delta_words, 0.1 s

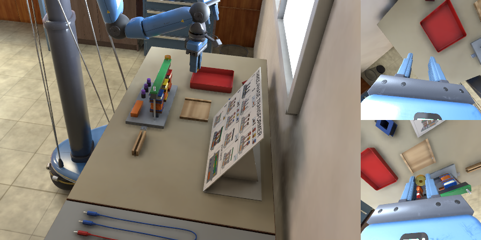R 86 676 1237, 0 100 0, -44 0 -90, 26. L 175 621 1614, 25 97 -5, -81 18 -56, 42. Base. Camera 1672, 2 61 79, 100 -4 0

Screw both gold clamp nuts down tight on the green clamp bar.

R right 0 close 26 L right 0 B498500497
